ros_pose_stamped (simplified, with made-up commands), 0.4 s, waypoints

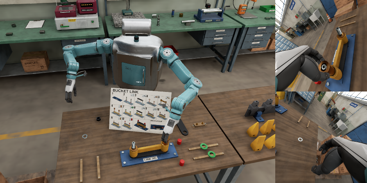R 519 -317 201, 1 0 -100, 100 9 1, 57, tips 15 11 124, 24 83 126, 7 83 125. L 608 373 151, -1 -3 -100, -99 13 1, 38, tips 14 -16 124, 24 -69 126, 6 -69 125. Base. Camera 1408 439 1118, -75 -24 -62, -31 95 2
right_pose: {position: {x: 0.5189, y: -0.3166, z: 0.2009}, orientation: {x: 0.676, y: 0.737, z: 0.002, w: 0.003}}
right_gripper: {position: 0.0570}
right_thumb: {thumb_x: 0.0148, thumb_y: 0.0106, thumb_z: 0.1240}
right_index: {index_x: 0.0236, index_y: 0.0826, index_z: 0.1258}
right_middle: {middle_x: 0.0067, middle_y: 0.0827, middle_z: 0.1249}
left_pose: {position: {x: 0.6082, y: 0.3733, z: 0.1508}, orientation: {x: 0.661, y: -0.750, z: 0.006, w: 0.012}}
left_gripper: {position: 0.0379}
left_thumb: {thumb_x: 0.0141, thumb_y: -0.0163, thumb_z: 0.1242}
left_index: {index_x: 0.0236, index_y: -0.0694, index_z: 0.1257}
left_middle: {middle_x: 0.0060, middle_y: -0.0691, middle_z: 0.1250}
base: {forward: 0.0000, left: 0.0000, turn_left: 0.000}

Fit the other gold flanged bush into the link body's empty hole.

right_pose: {position: {x: 0.5186, y: -0.3170, z: 0.2012}, orientation: {x: 0.676, y: 0.737, z: 0.002, w: 0.003}}
right_thumb: {thumb_x: 0.0148, thumb_y: 0.0103, thumb_z: 0.1241}
right_index: {index_x: 0.0236, index_y: 0.0828, index_z: 0.1258}
right_middle: {middle_x: 0.0066, middle_y: 0.0834, middle_z: 0.1256}
left_pose: {position: {x: 0.6094, y: 0.3737, z: 0.1217}, orientation: {x: 0.660, y: -0.752, z: 0.000, w: -0.001}}
left_gripper: {position: 0.0231}
left_thumb: {thumb_x: 0.0153, thumb_y: -0.0373, thumb_z: 0.1203}
left_index: {index_x: 0.0226, index_y: -0.0578, index_z: 0.1222}
left_middle: {middle_x: 0.0064, middle_y: -0.0596, middle_z: 0.1219}
